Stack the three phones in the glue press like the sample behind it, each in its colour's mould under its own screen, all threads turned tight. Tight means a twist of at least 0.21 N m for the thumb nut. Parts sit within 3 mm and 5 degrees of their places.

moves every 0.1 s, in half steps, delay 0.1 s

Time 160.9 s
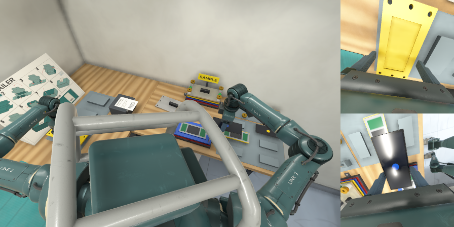C551 R569668372499600499466498406066e608611308 L375688372500600500532500595110e361622298

R394500517e447494549
R394502517e440492550
R398510519
R403524517
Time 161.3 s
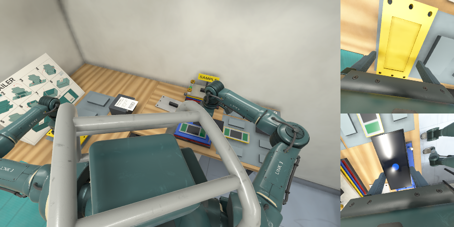C551 R546668376499600499466499406066e596610319 L375688372500600500532500595110e361622298

R430552513
R461576507502498501500
R483576502
R493556501
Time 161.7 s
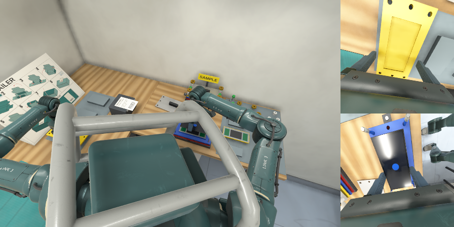C551 R534680378499600499466499406066e586615326 L375688372500600500532500595110e361622298

R497528501
hold
hold
hold
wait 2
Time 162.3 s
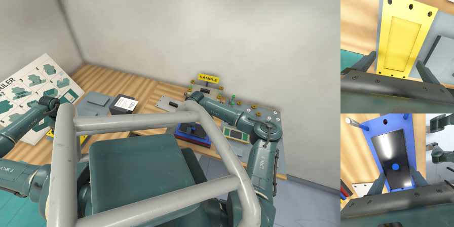C551 R533686378498600499466499406066e585619327 L375688372500600500532500595110e361622298

hold
R501504498498500499500
R501508498
R499510497
R498508499
R500508500
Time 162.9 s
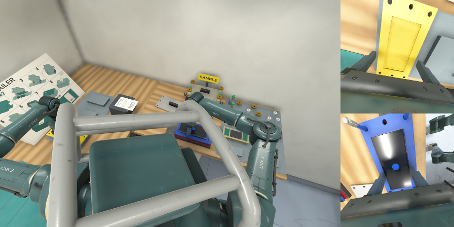C551 R533687378499600499466498406066e585619327 L375688372500600500532500595110e361622298

R500508500
hold
hold
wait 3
R500502500500500500510
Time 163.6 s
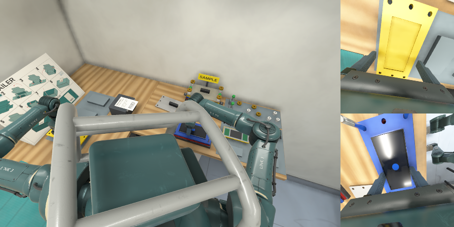C551 R533688378499600499466498406066e585620327 L375688372500600500532500595110e361622298

R500500500500500500509
hold
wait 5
L500502500
L500508500
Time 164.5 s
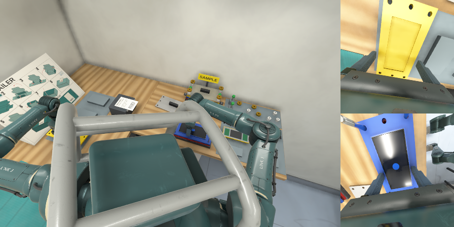C551 R533688378499600499466498406075e585620327 L375688372500600500532500595110e361622298

L497512501502502501500
L497512501
L498510499
L500510500
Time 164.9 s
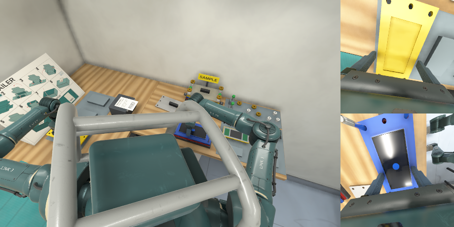C551 R533688378499600499466498406075e585620327 L375690372500600501532499595110e361622298

L502510501
L500510500
L500506500
hold
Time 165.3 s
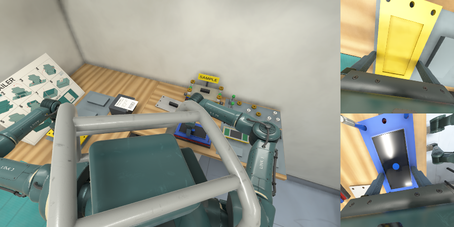C551 R533688378499600499466498406075e585620327 L375692372500600501532499595110e361622299

hold
L500500500500500500489
hold
hold
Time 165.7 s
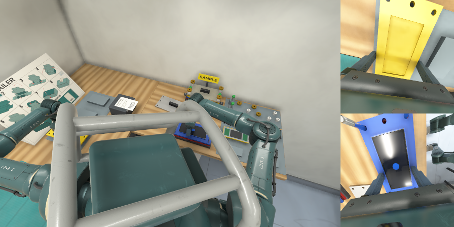C551 R533688378499600499466498406075e585620327 L375692372500600501532499595108e361622299

hold
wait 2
R504476500 L522490500
R514454498 L548480498
R539446495 L581474497
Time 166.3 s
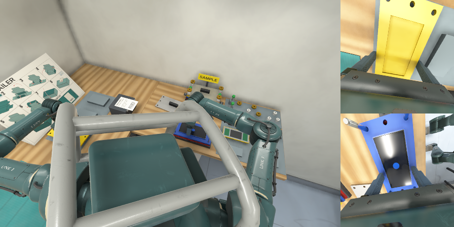C551 R534685378499600499466499406075e585619327 L378691372500600501532499595107e361622299

R564454490 L601476496
R590464488 L613480495
R604472486 L613482495
R612478484498500499500 L615482495
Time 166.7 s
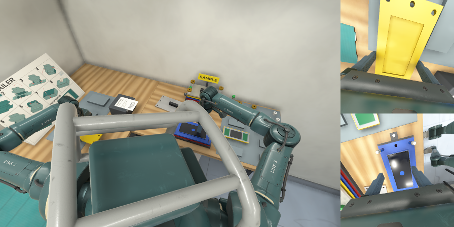C551 R548676376499600499466499406075e594614321 L399687371499600501532500595107e362620304

R612480484e557488446 L615480496
R612480484e549484449 L615480496
R612482484499498497500 L613482495e540466575
R612482484 L615482496e549462579
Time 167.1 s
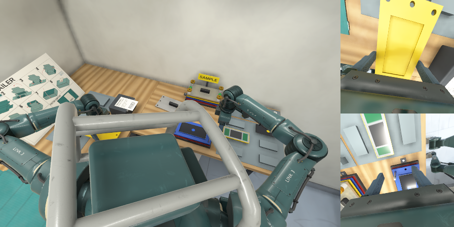C551 R572672372499600499467499406075e606612310 L423683370500600501532500595107e367615317

R612484484 L615480496e556462579
R612484484 L615482495e563470578
R612482484 L614482494e572468574
R609482485 L613482495
